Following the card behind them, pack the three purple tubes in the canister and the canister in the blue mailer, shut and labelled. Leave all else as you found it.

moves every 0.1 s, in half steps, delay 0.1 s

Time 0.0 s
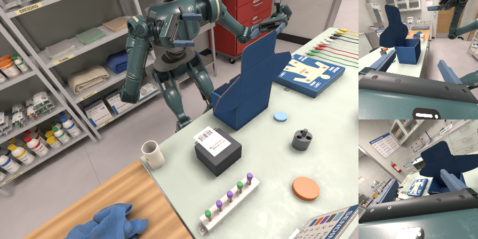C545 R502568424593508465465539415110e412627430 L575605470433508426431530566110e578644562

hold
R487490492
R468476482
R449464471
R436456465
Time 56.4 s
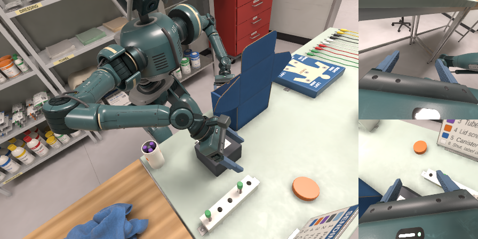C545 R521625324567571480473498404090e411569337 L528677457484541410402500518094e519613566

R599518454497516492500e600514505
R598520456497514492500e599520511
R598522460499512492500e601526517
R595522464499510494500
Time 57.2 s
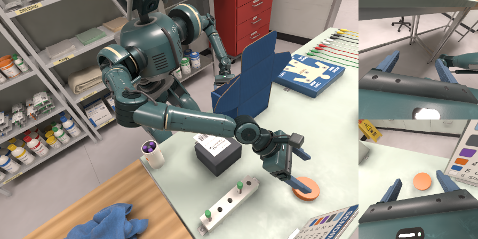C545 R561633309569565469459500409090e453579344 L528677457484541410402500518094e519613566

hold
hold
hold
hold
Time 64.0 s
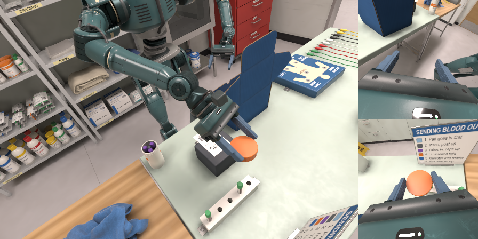C545 R520602315559564451436500423065e426545379 L523637469461541417409500542094e543573577

hold
hold
hold
R480506514499492494500 L492494485499514490500
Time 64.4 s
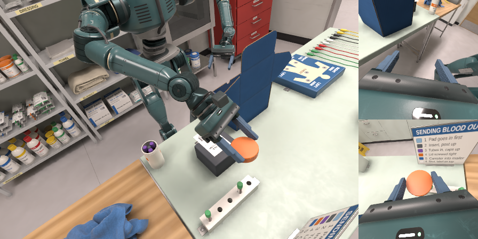C545 R520602314559564451436500423065e426546379 L523637468462541417409500542094e543573577

R458512529500484486500 L484490470499528480500
R438520540501478480500 L478482453494536471500e555500447
R429522551501476476500 L473478440486536468500e537522448
R424522559501480474500 L468472423476528467500
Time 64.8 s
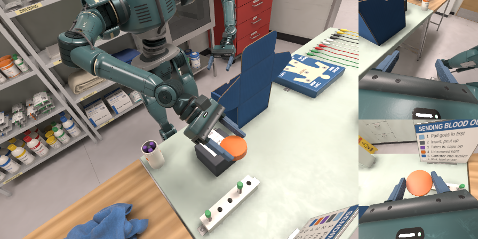C545 R510605321571557459446506416065e406547376 L520634461453545424421516559094e553575567

R423522563504484472500 L461468408469520472500
R423524565505488474500 L457464400466512479500
R427522563507494477500 L458464402470504486500
R434518558506500483500 L460462408476496495500
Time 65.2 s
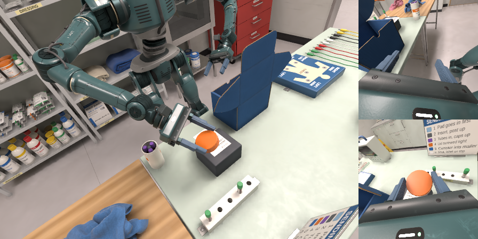C545 R495609332583544467457516411065e387555378 L512629444451539422433541563094e553585557

R443514551506502489500 L460462416484492502500e469570444
R450512544505504495500 L460464418491490509500e444582446
R454512542504506499500 L460462416498486514500
R446514543503510504500 L461460410507482521500
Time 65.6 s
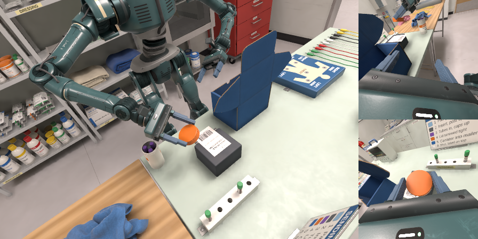C545 R483613343587538468457524413065e369568388 L504621425454528416431548554094e547601544

R438514546502514512500 L461462408518480529500
R431514548499516520500 L465466411528480534500
R426514545496516528500 L468470417536480535500
R426514541496514532500 L475480432536484531500
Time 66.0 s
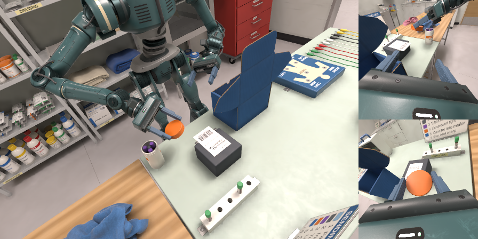C545 R467616355578548459446519418065e354573401 L495612404461532413414522547094e522620519

R427512535496512532500 L482488449529488526500
R438510526496510530500 L489494474516494516500e469502456
R451508520497506524500 L497498492505498505500e484502484
R470506512498504514500 L500500500502500500500
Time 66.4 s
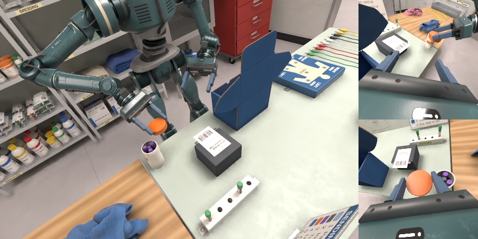C545 R454618361563561452437504422065e349566404 L492610395462540417409500542094e515621508

hold
hold
hold
hold
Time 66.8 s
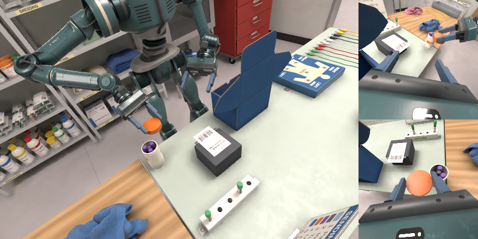C545 R450619362559564450436500424065e347563404 L492610395462541417409500542094e515621507

hold
R494504467
R486508434
R482510421
R485510427
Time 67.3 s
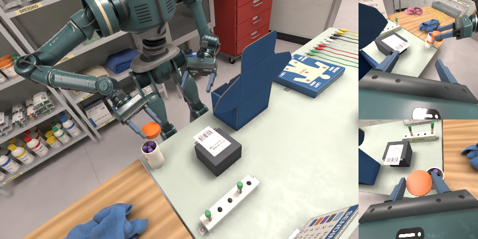C545 R449620353559564451436500423065e348563403 L492610395461541417409500542094e515621507

R490518452500500500500
R496528483e509510495
R498528498
R500524500
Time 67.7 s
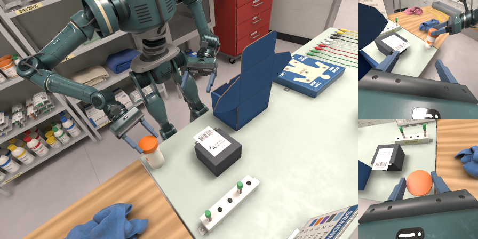C545 R447624345559564451436500423065e350566402 L492610395461541417409500542094e515621507

R500516500
hold
hold
hold
